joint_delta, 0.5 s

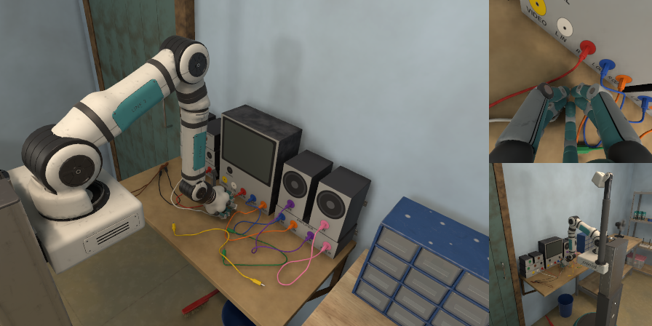R joints -3 59 124 1 -46 108, 574 21 36, 68 2 -73, -20 -96 -21, 15, tips 0 -16 147, 15 -5 146, 9 12 146, -9 13 146, -14 -4 146. Torso joints 894. Base. Camera -96 -623 853, 63 55 -55, 69 -72 7

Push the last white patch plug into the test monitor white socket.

R501531478499491500501t500500500i500500500m500500500r500500500l500500500 B500500500
